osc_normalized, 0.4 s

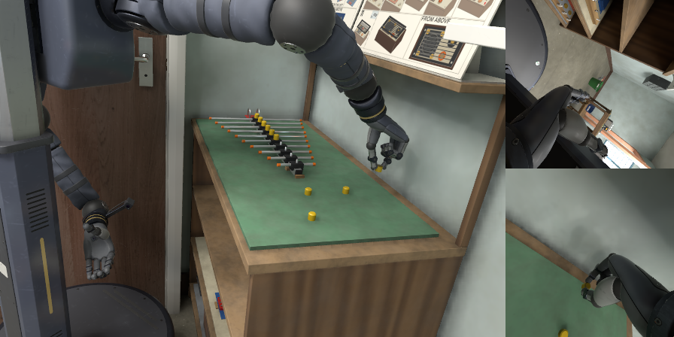R 444 -607 877, 0 0 -100, 77 -63 0, 2, tips 15 34 124, 16 60 125, 7 43 71, -9 40 63, -21 39 57. L 0 -103 621, -67 -57 48, 5 61 79, 96, tips 15 12 123, 21 -106 124, 4 -106 125, -13 -107 122, -28 -104 102. Base. Camera -488 -865 1217, 77 51 -38, 58 -81 9

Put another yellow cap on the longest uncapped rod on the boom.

[0.032, 0.535, 0.046, 0.003, -0.002, 0.313, 0.99, 0.000, 0.000, 0.000, 0.000, 0.000, 0.000, 0.000, 0.001, -0.017, 0.000, 0.000, -0.016, 0.001, 0.003, -0.018, 0.000, 0.000, 0.000, 0.000, 0.000, 0.000, -1.00, 0.000, 0.000, 0.000, 0.000, 0.000, 0.000, 0.000, 0.000, 0.000, 0.000, 0.000, 0.000, 0.000, 0.000, 0.000, 0.000, 0.000, 0.000]
